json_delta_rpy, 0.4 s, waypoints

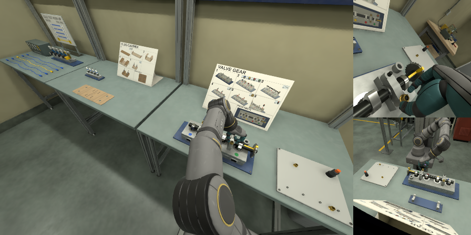R 426 139 108, 0 0 -100, 28 -96 0, 11, tips 12 23 104, 13 56 105, 6 37 62. Base. Camera 10 200 596, 62 34 -71, 49 -87 0

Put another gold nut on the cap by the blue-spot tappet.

{"arm": {"position": {"x": 19.0, "y": -55.9, "z": 27.5}, "rotation": {"roll": 0.0, "pitch": 0.0, "yaw": 14.3}, "grip": 0.17, "thumb": {"thumb_x": 1.0, "thumb_y": -2.0, "thumb_z": 0.0}, "index": {"index_x": 0.0, "index_y": 2.0, "index_z": 0.0}, "middle": {"middle_x": 0.0, "middle_y": 0.1, "middle_z": 0.9}}, "base": {"forward": 0.0, "left": 0.3, "turn_left": 0.0}}
